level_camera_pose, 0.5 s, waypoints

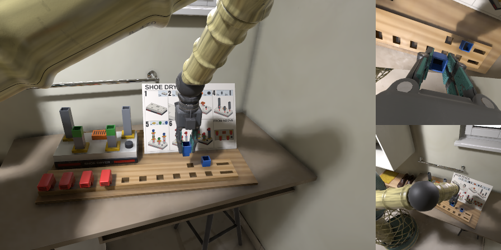R 23 470 659, 0 100 2, 98 -1 18, 31. Camera 633, 3 51 86, 100 -6 0
R506617415500600502598499518031

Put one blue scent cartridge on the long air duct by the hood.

R462603427500600501598500518025
